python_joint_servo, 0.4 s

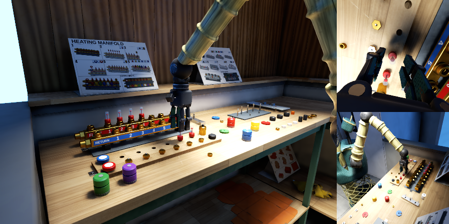R joints 159 2 -34 118 15 -44 -82, 552 -503 964, 0 0 -100, 62 -79 0, 44. Torso joints 494. Base. Camera 555 281 1218, 6 -97 -25, -100 -6 0
arm.servo_j([2.772, 0.033, -0.602, 2.059, 0.264, -0.774, -1.434])
arm.gripper.move(0.044)
torso.move(0.494)
base.move(0.000, 0.000, 0.000)

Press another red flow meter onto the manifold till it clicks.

arm.servo_j([2.744, 0.043, -0.599, 2.078, 0.287, -0.728, -1.456])
